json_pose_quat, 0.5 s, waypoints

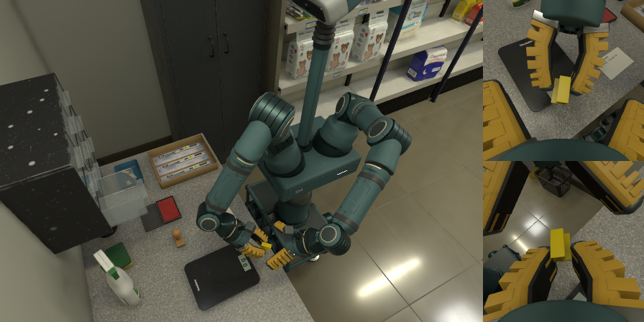R 378 -405 1081, 51 61 -61, 77 -64 -1, 17. L 397 -378 1101, -53 -63 -57, -76 64 0, 87. Camera 758 -653 1990, -59 29 -75, 44 90 0
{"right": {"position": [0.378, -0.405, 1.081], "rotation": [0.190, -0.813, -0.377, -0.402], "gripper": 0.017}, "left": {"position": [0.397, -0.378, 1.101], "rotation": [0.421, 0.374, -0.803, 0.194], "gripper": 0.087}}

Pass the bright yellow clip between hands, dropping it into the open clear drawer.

{"right": {"position": [0.351, -0.451, 1.138], "rotation": [0.142, -0.852, -0.286, -0.414], "gripper": 0.013}, "left": {"position": [0.425, -0.328, 1.127]}}
